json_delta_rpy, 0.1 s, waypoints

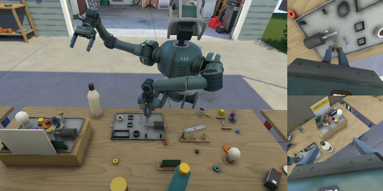R 425 -467 408, 72 7 -69, 10 -100 0, 110. L 409 -25 81, 0 1 -100, -9 -100 -1, 20. Base. Camera 1009 275 743, -69 -38 -61, -49 87 2

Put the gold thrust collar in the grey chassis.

{"right": {"position": {"x": 0.8, "y": 0.9, "z": -0.9}}, "left": {"position": {"x": 2.2, "y": 0.2, "z": -33.0}, "rotation": {"roll": 0.0, "pitch": -0.2, "yaw": 0.1}, "grip": 0.14}, "base": {"forward": 0.1, "left": -0.1, "turn_left": 0.0}}
